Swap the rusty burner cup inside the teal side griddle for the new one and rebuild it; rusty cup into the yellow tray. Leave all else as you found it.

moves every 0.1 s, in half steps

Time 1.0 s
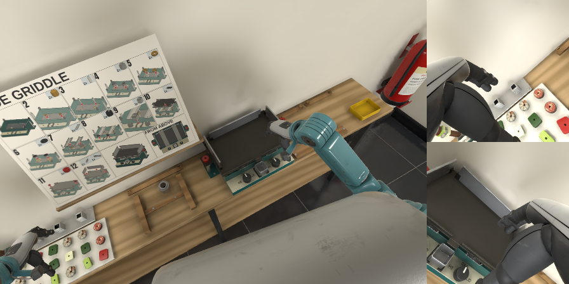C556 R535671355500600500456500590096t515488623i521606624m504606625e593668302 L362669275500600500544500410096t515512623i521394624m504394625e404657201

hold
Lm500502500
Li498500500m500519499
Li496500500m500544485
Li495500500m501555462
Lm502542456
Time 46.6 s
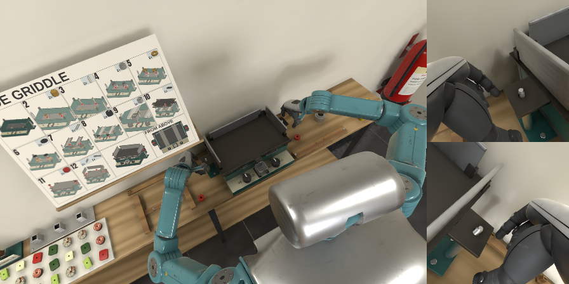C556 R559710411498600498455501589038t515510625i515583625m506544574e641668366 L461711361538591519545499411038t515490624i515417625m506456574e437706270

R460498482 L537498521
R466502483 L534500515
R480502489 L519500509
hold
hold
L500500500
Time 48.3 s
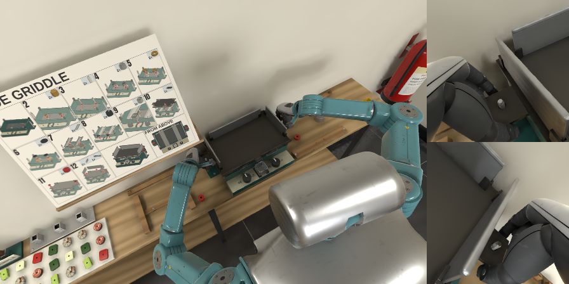C556 R552710408500600499455501589022t515520624i515571625m506544571e635669370 L467710365538591519545500411025t515481625i515427625m506456575e440707275

Ri501491499m500500497 Lt501491498i501510498m500500497
R500496500m500500497 L500498500m500500497
R500486500m500500497 L500488500t501491499i501509499m500500497
R500474500 L500474500t501491499m500500497
R500466500m500500497 L500466500m500500497
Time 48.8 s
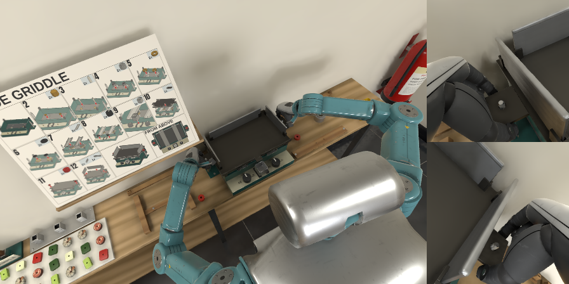C556 R552709408500600499455501589023t515519624i516571625m507544567e635668370 L467709365538591519545499411022t515480624i515429625m506456570e440706276

R499464498 L501464498i501509498m500500497
R499464498m500500497 L499462498
R500466500 L499468498m500500497
R500478500 L499480498
Rm500501499 Lm500500497
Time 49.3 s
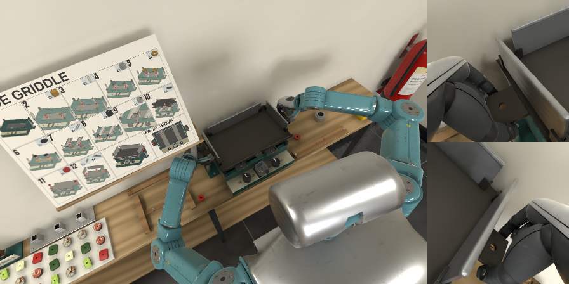C556 R552701408500600499455501589023t515519624i516571625m507544563e634666371 L467702365538591519545500411022t515480624i515429625m506456566e439703279

R499496498
hold
Lm500499498
hold
hold
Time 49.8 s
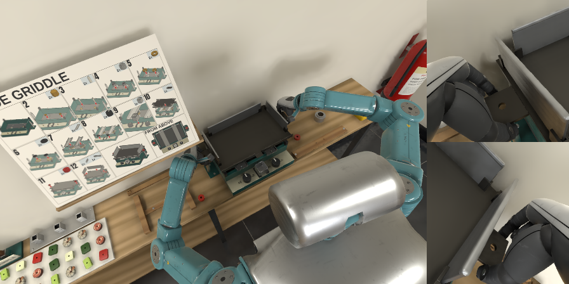C556 R552701408500600499455501589023t515519624i516571625m507545563e634666371 L467702365538591519545500411023t515480624i515429625m506455563e439703279

R499496498
hold
hold
R487496485e495494504 L487494485
R472494468e484494509 L473494470
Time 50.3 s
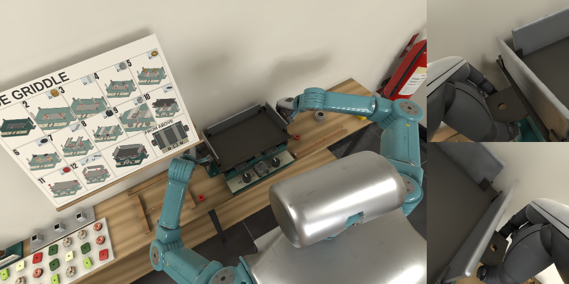C556 R551702406500600499455501589023t515519624i515571625m507545563e634666371 L466702363538591519545500411023t515480624i515429625m506455562e439703278

R457494452e469498515 L457496452
R447494440e458502520 L446496441
R436496431e443504525 L435498431
R427494427e426504525 L427496427
R421494427e409502524 L421496427
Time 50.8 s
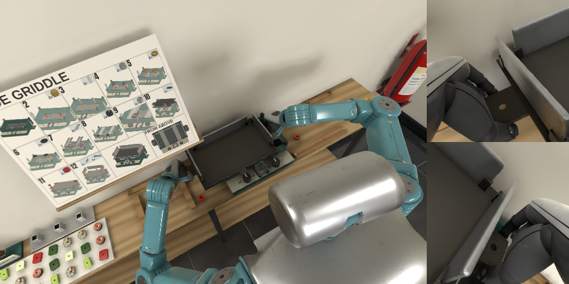C556 R534701389500600499455500589023t515519624i515571625m507545563e620666376 L449702346538590519546500411023t515480624i515429625m506455562e431702260

R418496432e402502520 L418496432
R414498439e398500515 L414496439
R409496445e391498506 L407496445
R406494448e389498499 L406496448
R405494450e391496490 L405496450
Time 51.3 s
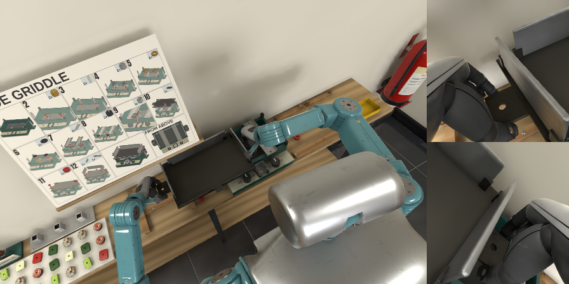C556 R511701374500600499455501589023t515519624i515571625m507545563e592667378 L426702331538590519545500411023t515480624i515429625m506455562e428697239

R405496452t502510498e395494482 L405496452
R405496450e400478477 L405496452
R405496450e404468469 L405496450
R405494452e408474462 L405494450
R407494452e408482454 L405494452
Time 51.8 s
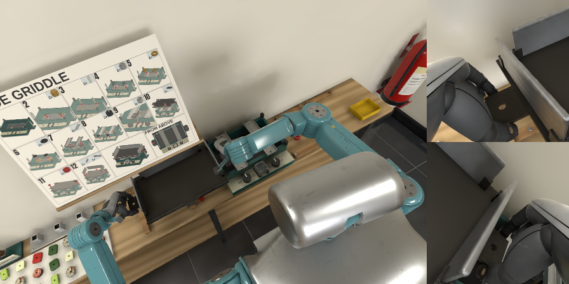C556 R485702361501600499455501589023t516520624i516571625m507545563e565662371 L400702317538590519545500411023t514480624i515429625m506455562e426692232

R407498450e412470448 L408498454
R408502454e419464442 L408502454
R417512457e427484440 L416514455
R446542470e452516457 L446542470
R475570486e479538479 L476570488
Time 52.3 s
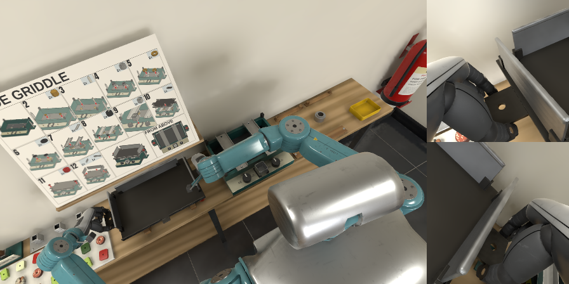C556 R465709350501600500455501589023t516520624i516571625m507545563e545658356 L380709307538590520545500411023t514480624i515429625m506455562e424688234

R496582499e494546493 L496582499
R502578499e501554498 L502578499
R502564499t500509499e503558495 L502566499
R502548499e504552493 L502550499
R502534499e504540493 L502536499
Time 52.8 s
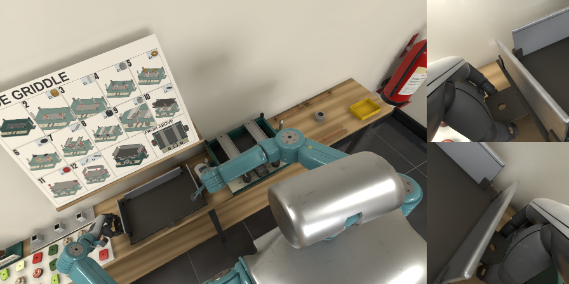C556 R465726350500600499455501589023t516520624i516571625m507545563e545672354 L380726307538590519545500411023t514480624i515429625m506455562e428695234

R502524499e503528495 L502524499
R500512500 L500510500
hold
L502500499
hold
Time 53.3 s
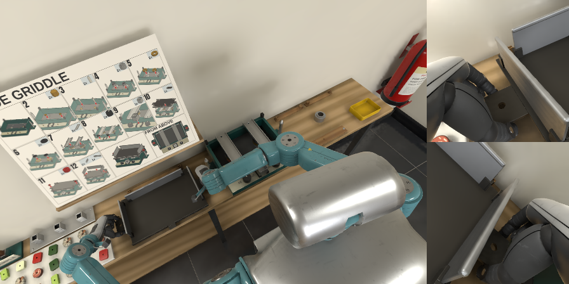C556 R465729350500600499455501589023t515520624i516571625m507545563e545676353 L380730307538591519545500411022t515480624i515430625m506455562e428697235

R500496500 L500496500
hold
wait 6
Lt502491499
R502500499t500504499i500496499 L502500499t501496500i500504500
R501504498t500499500i500500501 L502502499t500501500i500500501
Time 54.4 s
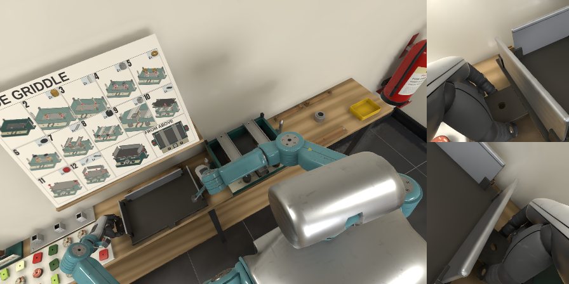C556 R465730350500600500455500589023t515519624i515571625m507545563e545676353 L380730307538591519545500411023t515480624i515429625m506455562e428697235

Ri500501500 L502504499i500499500
Rt500498500i500501500 Lt500502500i500499500
Rt500497500i500502499 Lt500502500i500498499
Rt500496500i500503500 Lt500504500i500497500
Rt500492500i500510500m500499505 Lt500510500i500490500m500501505
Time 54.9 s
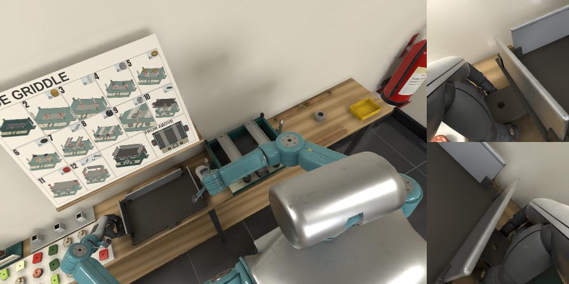C556 R465730350500600499455500589029t515516624i515575625m507545563e545677353 L380730307538591519545500411028t515483624i515425625m506455563e428697235

Rt500494500m500498507 Lt500515500i500488501m500502507
Ri500507500m500499509 Lt500514499i500490500m500502508
Lt500511499m500500506
Rm500501504 Lt500501500m500499505
Rm500500502 Lt500496501
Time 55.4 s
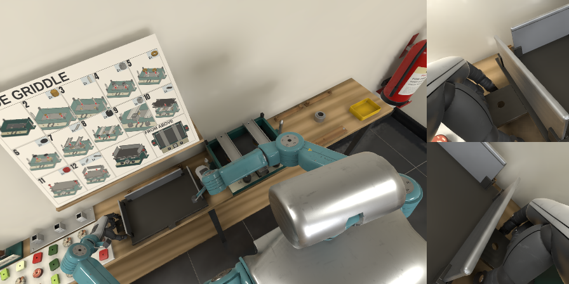C556 R465730350500600499455501589038t515510624i515583625m507544573e545677353 L380730307538591519545500411047t515498624i515414625m506457573e428697235

Rm500500502
hold
Lt500497500
hold
R500486500 L500486500
R500464500 L500464500
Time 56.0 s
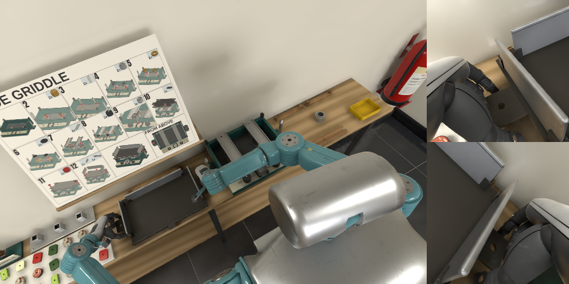C556 R465729350500600499455501589038t515510624i515583625m506543574e545676353 L380729307538591519545500411042t515493624i515414625m506456574e428696235

R501438498 L504436499502506506500
R504416493 L510416497503514512500
R509402489e499434513 L520408498507520517500
R514396492500498500500e504406515 L534412503507526519500
R535412505500496500500e527414530 L554434516506530521500
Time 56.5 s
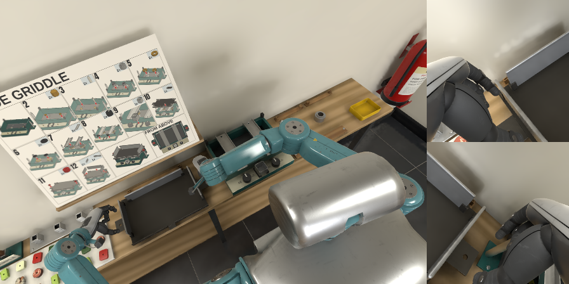C556 R467704349500600500454500589038t515510624i515583625m507543574e545662356 L385707307528594518529509405042t515493624i515414625m506456574e426690231

R565440523500494500500e557432548 L575458530509530523500
R587468542499492498500e582456562 L591480541508528521500
R595486550499490498500e595480562 L598490545508528521500
R598498551499490498500e601496556 L601494546508530521500
R598500551500490500500e607500548 L603494545509530523500
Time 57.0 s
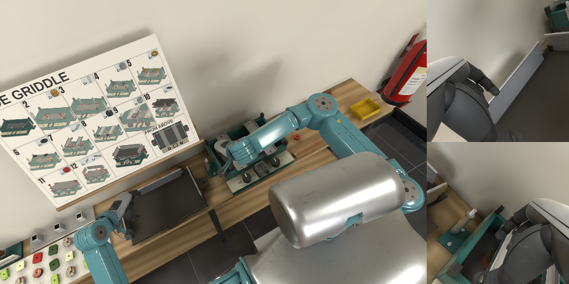C556 R491698360500600500447500585038t515510624i515583625m506543574e567651371 L409703319513598518500518402042t515493624i515414625m506456574e428695231

R597500549500490500500e611506539 L603494545509530523500
R596500551499490498500e615518531 L601496548508530521500
R596500551499490498500e616516521 L601496546508530521500
R596500551499490498500e620510511 L601496546508530521500
R596498551500490500500e623506500 L601494546508528521500
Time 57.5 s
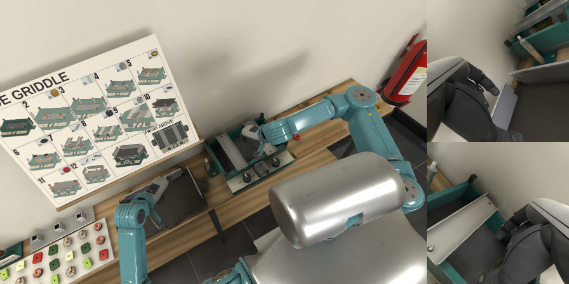C556 R516698374500600500439500579038t515510624i515583625m507543574e598654379 L436701332498597523469522407042t515493624i515414625m506456574e428698238

R596498551500490500500 L601494546508528521500
R598498551500490500500 L601496546509530523500
R598498551499490498500 L601496546509530523500
R596500551499490498500 L601496546508530521500
R596500551500490500500 L599496547508530521500
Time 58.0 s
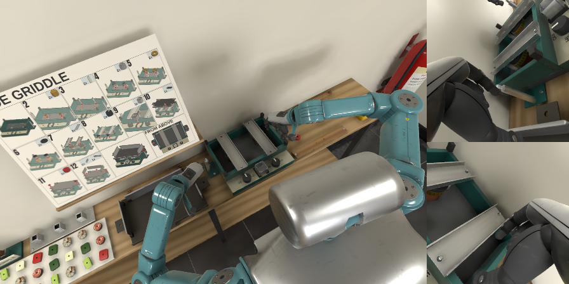C556 R542698388500600500432500573038t515510624i515583625m507543574e629657373 L462700345485594532442518421042t515493624i515414625m506456574e430700257

R593500550500490500500 L594498552509530523500e531512593
R588498545500492500500 L591500557509528523500
R573498537500494500500 L585506565508528521500
R554500530500494500500 L579510571508530521500
R532500518 L573510573508528521500
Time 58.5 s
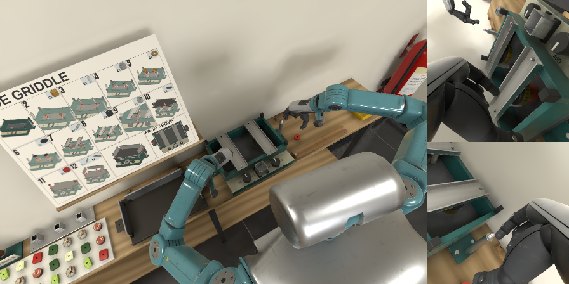C556 R560697398499600500427499568038t515510624i515583625m506543574e648658361 L483701361477588542422510439042t515493624i515414625m506456574e439701281

R513500509 L568510570508526521500
L557508561507522517500
L540508545506518513500
L522504527504510507500
L509502510
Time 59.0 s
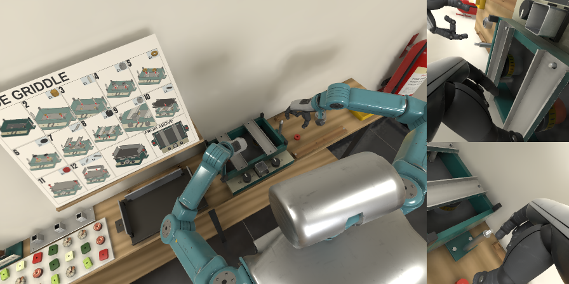C556 R562697399500600500427500568038t515510624i515583625m507543574e649659361 L496703375473582551411500454042t515493624i515414625m506456574e447698295

hold
hold
L498502501
L496518509
L492536515
L493544512
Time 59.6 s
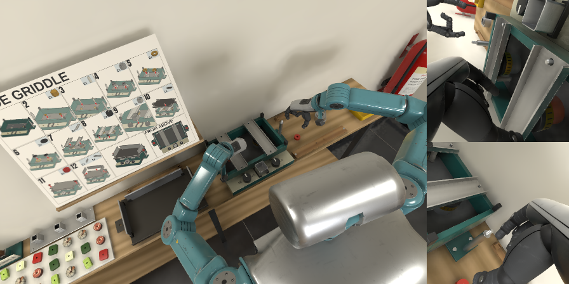C556 R562697399500600500427500568038t515510624i515583625m507543574e649658361 L495706377474582551411500454042t515493624i515414625m506456574e448700294

L495540506
L498524501
hold
hold
hold
Rt500495500i500506500 Lt500496500i500506500
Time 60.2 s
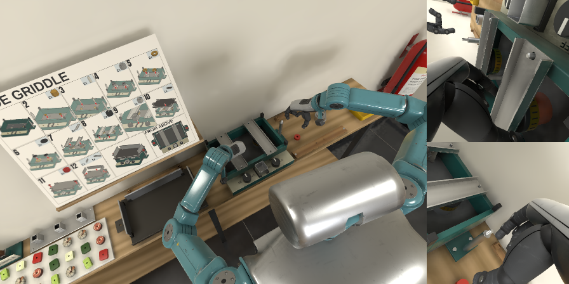C556 R562697399500600500427500568038t515510624i515583625m507543574e649658361 L494712378474582551411500454042t515492624i515414625m506456574e448702292

Rt500493500i500507500
Li500506500
Lt500496500i500505500
Li500505500
Lt500497500i500505500
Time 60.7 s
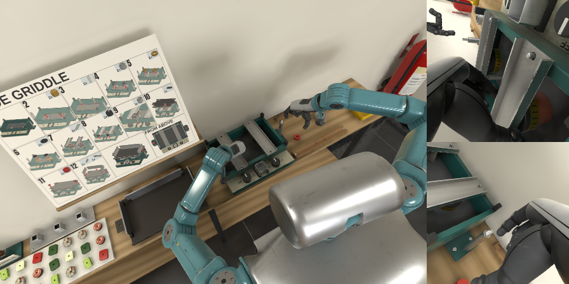C556 R562697399500600500427500568048t515504624i515590625m507543574e649658361 L494712378474582551411500454032t515487624i515423625m506456574e448702292

Lt500496500i500505500
Lt500501500i500499500
Lt501495499i501505499
Lt501489498i501511498m500500497
Lt501484498i502516497
Lm500500497
L500490500t501484498i502516497m500500497
L500474500m500500497
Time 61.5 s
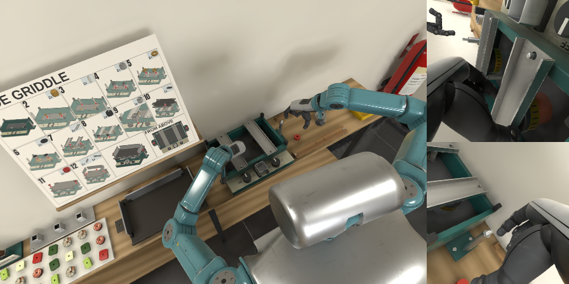C556 R562697399500600500427500568048t515503624i515590625m507543574e649659361 L494711378474582551411500454029t515485624i516425625m506456570e448702292

L498454499m500500497
L494438493m500500497
L476444474
L450468448m500500497
L428492429
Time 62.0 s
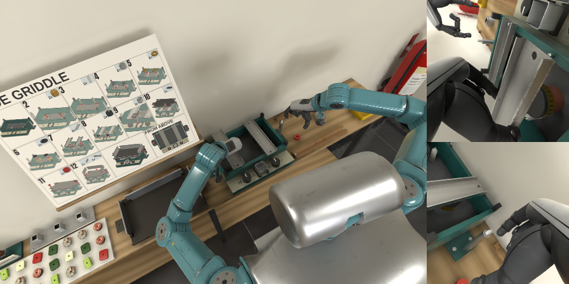C556 R562697399499600500427500568048t515503624i515590625m507543574e649658361 L489699372474582551411500454029t515485624i516425625m506456566e443697291

L422500425e447508417
R491500496 L427500425m500499498
R473500491e482490516 L430500431
R448500486e463492529 L439502440
R426500482e444496543 L454502455
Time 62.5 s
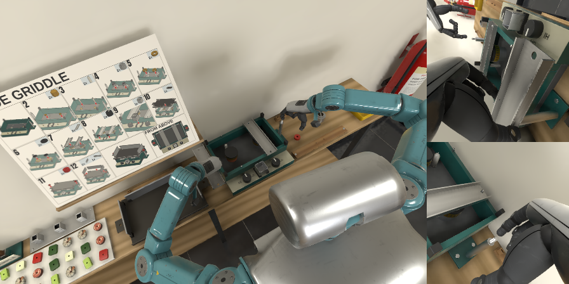C556 R556697397500600500427499568048t515503624i515590625m507543574e645657364 L470699353474582552411501454029t515485624i516425625m506455563e430697268

R415502479 L473500472
R408502477 L488500489498500501500
R404500476
R403502474
R403502474
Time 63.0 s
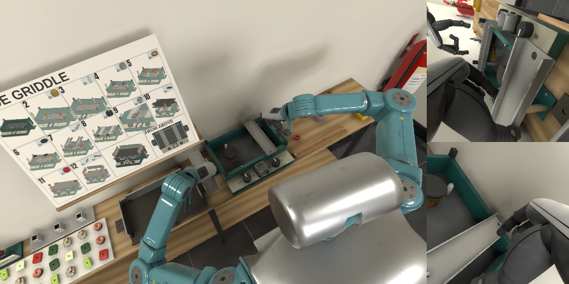C556 R532698390500600500427500568048t515503624i515590625m507543574e623657376 L467699349474582551411500454029t516485624i516425625m506455563e428697264

R403502474e400490522
R403500474 L500500500
R403500474
R407506475500492500500
R416510476500482500500
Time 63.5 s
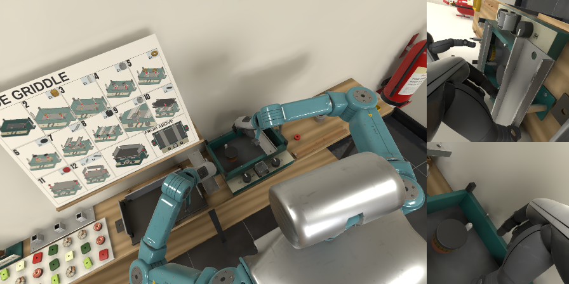C556 R506698383500600500426500567048t515503624i515590625m507543574e597656379 L467699349474582551411500454029t516485624i516425625m506455563e428696264

R433514478500474500500
R453518480501472502500
R471518485501474502500
R483514490500480500500
R490506495500488500500
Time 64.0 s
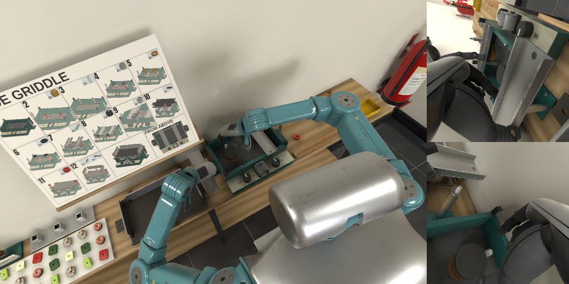C556 R495702379500600500413500550048t515503624i515590625m507543574e588659378 L467699349474582551411500454029t516485624i516425625m506455563e428696264

R496502499
hold
hold
hold
hold
R500520500e500502500
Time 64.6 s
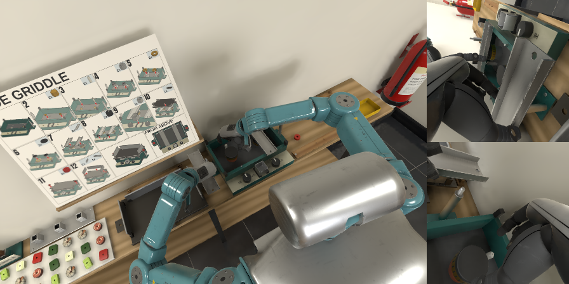C556 R494703378500600500412500547048t515503624i515590625m507543574e587660378 L467699349474582551411500454029t516485624i516425625m506455563e428696264

R501540502
R501556502
R501562502
R501554502
R500540500
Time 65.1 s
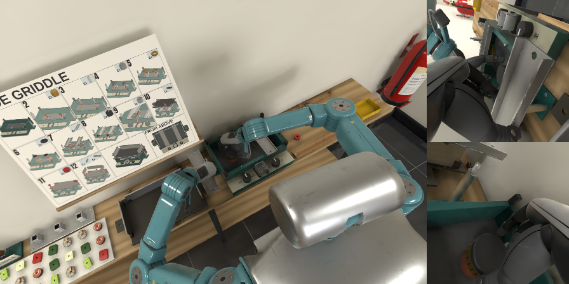C556 R494717379500600500412501547048t515503624i515590625m507543574e588666378 L467699349474582551411500454029t516485624i516425625m506455563e428696264

R500522500
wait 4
R500500500
hold
hold
Rt500506500i500495500
hold
Ri500495500
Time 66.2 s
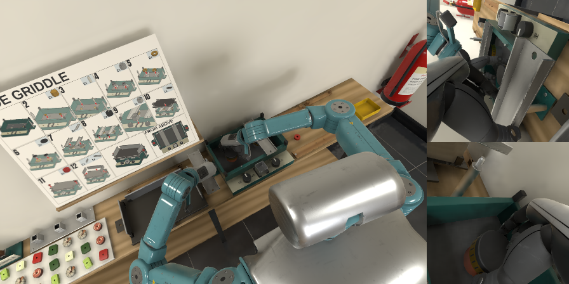C556 R494719379500600500412500547041t515508624i515586625m507543574e588668378 L467699349474582551411500454029t516485624i516425625m506455563e428696264

Rt500505500i500495500
Rt500504500i500495500
Rt500504500i500495500
Rt500499500i500495500
Ri500495500
Rt500501500i500498500
Rt500507500i500494500m500500498
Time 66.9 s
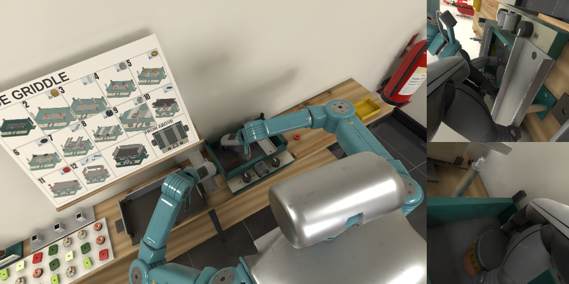C556 R494719379500600500412500547036t515510624i515578625m507543574e588668378 L467699349474582551411500454029t516485624i516425625m506455563e428696264

R500500500t501512499i501490499m500500497
Rt500512499i501489498m500500497
R500490500t500514499i501487498m500500497
R500472500m500500497
R501446502501500502500m500500497
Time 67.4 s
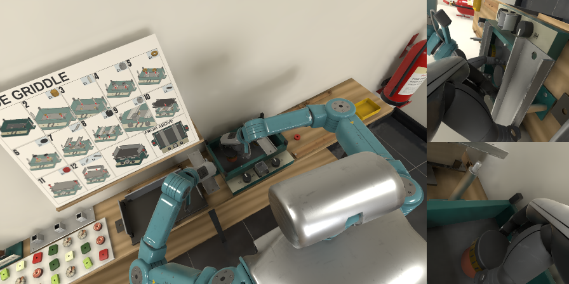C556 R494715379500600500412500547033t515512625i515577625m507544569e588667378 L467699350474582551411500454029t516485624i516425625m506455563e428696264

R504422501m500500497e503454503
R526424503500502500500
R562446507500506500500m500500497
R590474509500510500500
R601488512500510500500m500500497
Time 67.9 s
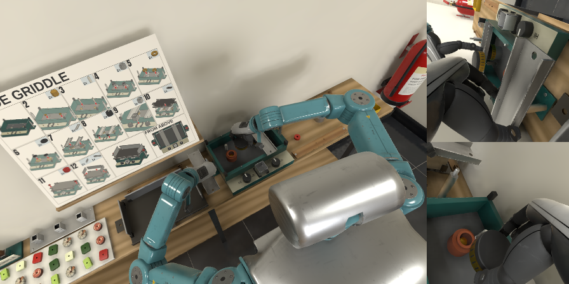C556 R508702381499600500414499551033t515513625i515577625m507544565e599659379 L467699350474582551411500454029t516485624i516425625m506455563e428696263

R601496512500510500500
R603498512499510498500e599496484
R603498512499512498500t501513498m500501499e600494478
R603498510500512500500e599496469
R603500510498510501500e601500461
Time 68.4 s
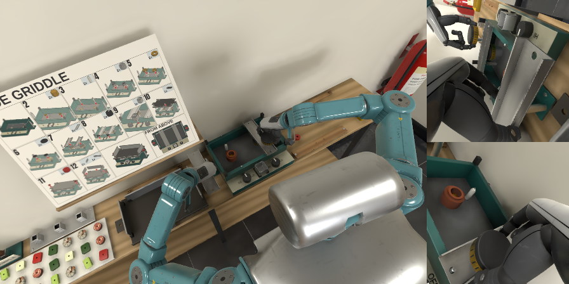C556 R532702384499600501419499559033t515513624i515577625m507544563e626659375 L467700349474582551411500454029t516485624i516425625m506455563e428696264

R603498512498510499500e599500453
R603498512499510498500e588496445
R601502511499510498500
R596516508500508500500
R588538504500508500500
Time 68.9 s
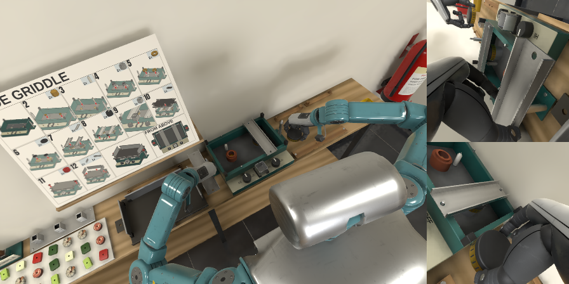C556 R562705387499600500425499566033t515513624i515577625m507545563e651659359 L467699349474582551411500454029t516485624i516425625m506455563e428696263

R575560499
R557578494499502498500
R544582494
R533572493
R522556496
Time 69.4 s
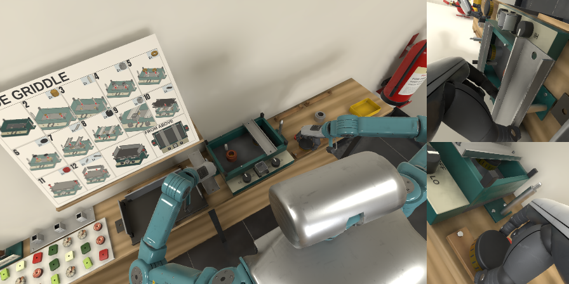C556 R575724386500600500426500567033t515513624i515577625m507545563e661662348 L467699350474582551411500454029t516485624i516425625m506455563e428696263

R510542497
R502526499
R499510498
hold
hold
R500498500
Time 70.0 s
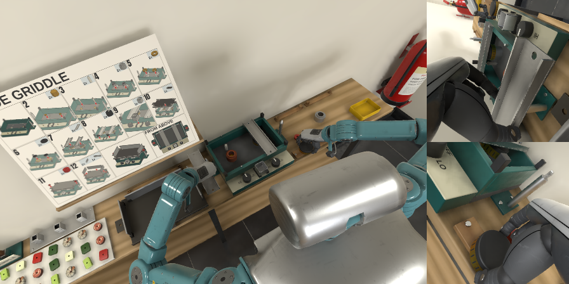C556 R576729386500600500426500568033t515513624i515577625m507545563e661663348 L467699350474582551411500454029t516485624i516425625m506455563e428696263

R500500500t501509500i501490499
Rt500503500i500497500 Lt502484498i501516497
R500498500t500499500i500501500
Rt500499500i500501500
Rt500498500i500502500
Rt500498500i500502500
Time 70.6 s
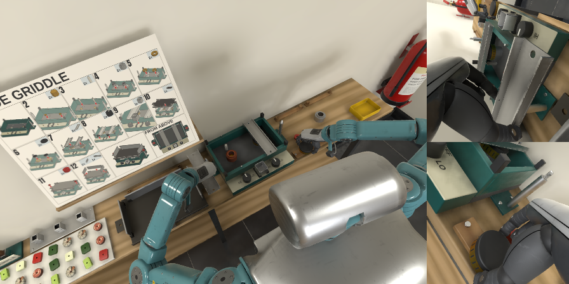C556 R576729386500600500426500567037t515510624i515580626m507545563e661662348 L467699349474582551411500454029t517485624i515425625m506455563e428696263

Rt500495500i500507500m500500502
Rt500493500i500509500m500499506
Rt500495500m500498507
Rm500499507
Rt501500500m500500505
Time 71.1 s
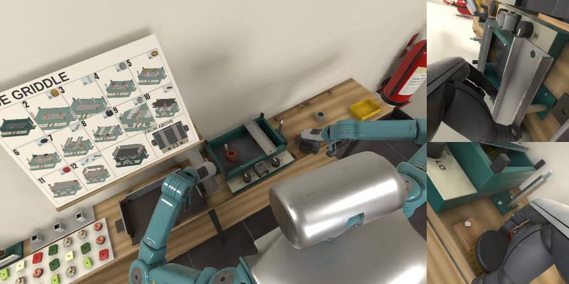C556 R576729386500600500426500567047t515504624i515589626m507543570e661662348 L467699349474582551411500454029t517485624i515425625m506455563e428696263

Rm500501504 Lt499484497
R500496500
R500478500
R496456501
R484436502
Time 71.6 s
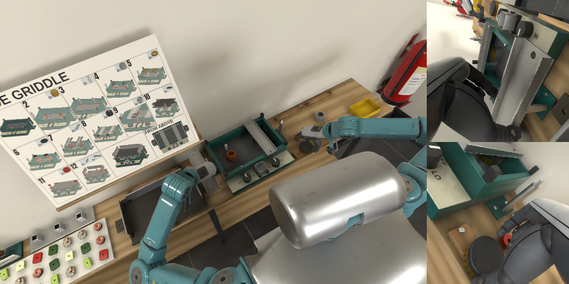C556 R575724386500600500426500567047t515504624i515589626m507544574e661662347 L467699349474582551411500454029t516485624i515425625m506455563e428696263

R470422504
R454416507
R441418506500498500500
R426438503500496500500e442488565
R412460496500494500500
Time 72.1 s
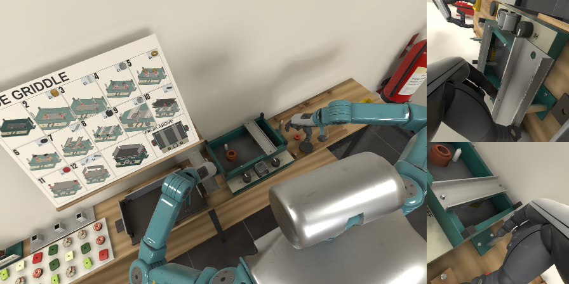C556 R560703387500600500425500566047t515504624i515589626m507544574e652660358 L467700349474582551411500454029t516485624i515425625m506455563e428696264

R402480493500492500500
R399494488500490500500
R398500486500490500500
R397502488501490502500
R397502488501490502500
